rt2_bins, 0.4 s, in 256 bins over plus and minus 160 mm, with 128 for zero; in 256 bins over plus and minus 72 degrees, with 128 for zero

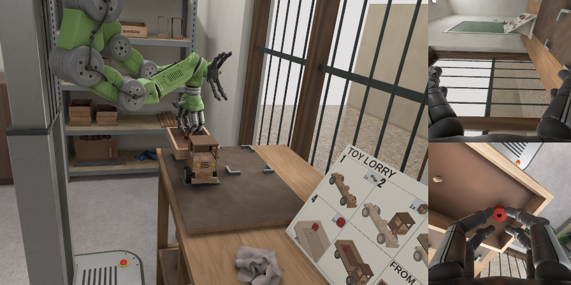R 402 47 931, 0 7 -100, -55 84 6, 17, tips 18 -17 147, 18 16 147, -18 17 146, -18 -17 147. L 590 222 1109, 33 -94 0, 0 -1 -100, 126, tips 18 97 130, 18 -97 132, -18 -98 131, -18 98 132. Base. Camera 136 -1144 1364, 28 89 -36, 96 -27 8

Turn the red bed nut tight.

0 127 129 126 129 127 207 221 128 128 128 128 128 128 128 128 128 128 128 128 128 128 128 128 128 128 0 128 128 128 128 128 128 128 128 128 128 128 128 128 128 128
